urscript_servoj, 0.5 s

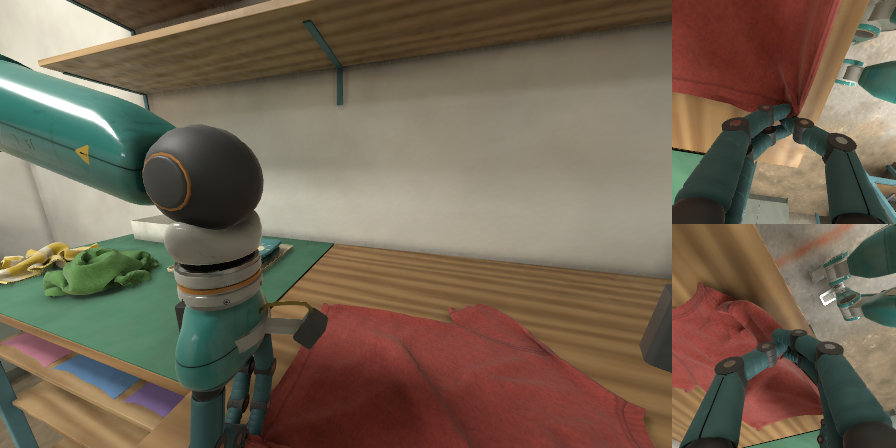R joints 86 54 -81 136 80 -83 -51, 294 -114 109, 5 -2 -100, -88 48 -5, 0, tips 0 -4 144, 12 -4 143, -12 4 146. L joints 80 61 -87 128 -105 74 -84, 325 164 45, 0 0 -100, -98 -18 0, 0, tips 0 6 143, 12 0 145, -12 3 143. Torso joints 482. Base. Head 18 14. Camera 197 28 287, 92 29 -24, 30 -95 0
servoj([1.5090, 0.9461, -1.4055, 2.3731, 1.3915, -1.4505, -0.8853]) # right
rq_move(255) # right
set_thumb([0.000, -0.004, 0.144]) # right
set_index([0.012, -0.004, 0.143]) # right
set_middle([-0.012, 0.004, 0.146]) # right
servoj([1.3928, 1.0624, -1.5222, 2.2336, -1.8330, 1.2845, -1.4612]) # left
rq_move(255) # left
set_thumb([0.000, 0.006, 0.143]) # left
set_index([0.012, 0.000, 0.145]) # left
set_middle([-0.012, 0.003, 0.143]) # left
set_torso([0.482])
set_base([0.000, 0.000, 0.0000])
set_head([0.3054, 0.2475])

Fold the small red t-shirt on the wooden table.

servoj([1.4450, 0.8726, -1.4960, 2.4319, 1.1796, -1.4873, -0.7251]) # right
set_thumb([0.000, 0.017, 0.130]) # right
set_index([0.012, -0.016, 0.136]) # right
set_middle([-0.012, -0.016, 0.135]) # right
servoj([1.3670, 1.0577, -1.5367, 2.2524, -1.8754, 1.2776, -1.4354]) # left
set_thumb([0.000, -0.015, 0.130]) # left
set_index([0.012, 0.017, 0.135]) # left
set_middle([-0.012, 0.016, 0.135]) # left
set_base([0.000, 0.000, -0.0002])
